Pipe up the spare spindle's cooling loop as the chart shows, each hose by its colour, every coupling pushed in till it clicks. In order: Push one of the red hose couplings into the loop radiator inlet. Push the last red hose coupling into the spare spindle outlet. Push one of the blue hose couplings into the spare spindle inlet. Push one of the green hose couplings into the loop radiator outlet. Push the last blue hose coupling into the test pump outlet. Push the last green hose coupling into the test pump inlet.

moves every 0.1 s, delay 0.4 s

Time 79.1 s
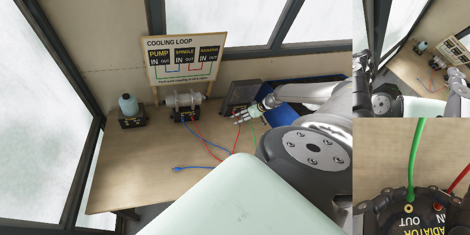C549 R619670399483594530405492469009t500485629i523602629m500511630r477603628e622554318 L439485225470562573570462561126t500576645i523426647m500426647r477426647e449504126 E464549

R499499499499499500500
hold
R499499500500500500500
hold
hold
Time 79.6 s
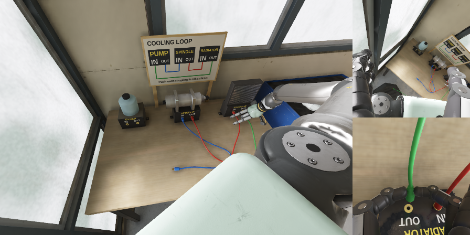C549 R619670399482594529405492469009t500485629i523602629m500511630r477603628e622554318 L439485225470562573570462561126t500576645i523426647m500426647r477426647e449504126 E464549

hold
R500498499
hold
hold
hold
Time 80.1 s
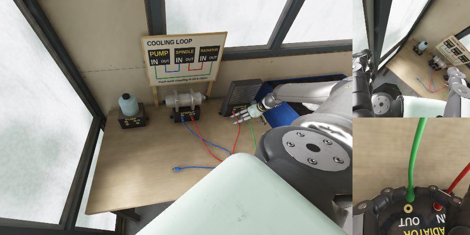C549 R619670400482594529405492469009t500485629i523602629m500511630r477603628e621554318 L439485225470562573570462561126t500576645i523426647m500426647r477426647e449504126 E464549

R499498501
R499497503499501500500
R499497504
R499496504499501500500
R500496504498501499500
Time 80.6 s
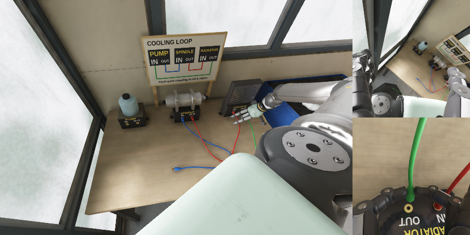C549 R619670399482594529405492469009t500485629i523602629m500511630r477603628e622554318 L439485225470562573570462561126t500576645i523426647m500426647r477426647e449504126 E464549

R500496504
R499497504
R499498505
R498499505
R498499505
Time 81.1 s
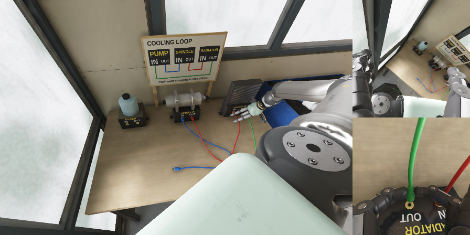C549 R619669402483595527405492470009t500485629i523602629m500511630r477603628e620554321 L439485225470562573570462561126t500576645i523426647m500426647r477426647e449504126 E464549

R499499505
R499498505
R498498506
R498498508
R498498508
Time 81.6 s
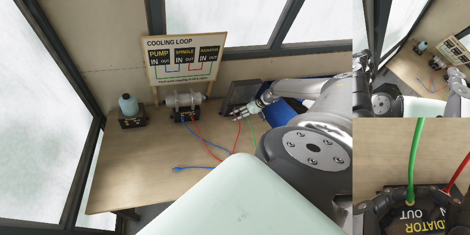C549 R618668405483595526405492470009t500485629i523602629m500511630r477603628e618555323 L439485225470562573570462561126t500576645i523426647m500426647r477426647e449504126 E464549

R497497509
R497497511
R497497513
R497496514
R496496515
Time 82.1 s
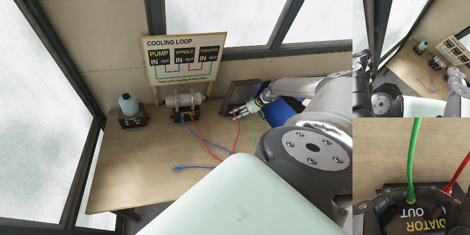C549 R618668407484595526405492471009t500485629i523602629m500512630r477603628e616556326 L439485225470562573570462561126t500576645i523426647m500426647r477426647e449504127 E464549

hold
R496497511
hold
hold
hold
